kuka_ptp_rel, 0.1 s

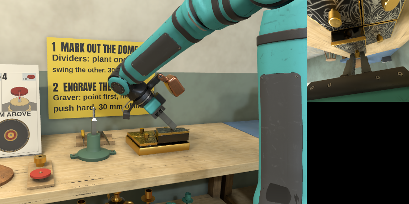R joints -8 2 117 -42 86 128, 582 -75 87, -20 -71 -68, 96 -29 1, 15. Camera -186 429 338, 86 -48 -19, -48 -88 5

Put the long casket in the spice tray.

PTP_REL {A1 0.00, A2 0.07, A3 0.15, A4 -0.01, A5 -0.16, A6 0.15}
GRIP(0.0)
